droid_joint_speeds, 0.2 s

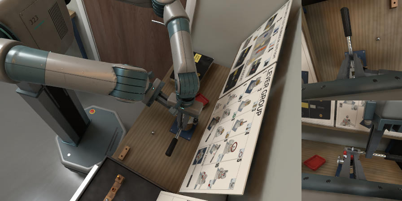R joints 87 -6 -139 104 -156 101 -33, 649 -9 130, 92 -19 -35, -20 -98 0, 9. L joints 90 1 -112 69 95 -63 -34, 681 -83 127, 9 -9 -99, -97 20 -10, 13. Torso joints 842. Base. Camera 661 -497 903, -16 54 -83, 96 29 0

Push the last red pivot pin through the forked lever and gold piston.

[0.00, 0.01, -0.01, -0.02, -0.01, -0.03, -0.01, 1.00, 0.00, 0.00, 0.00, 0.00, 0.00, 0.00, 0.00, 1.00, 0.000, 0.000, 0.000, 0.00]
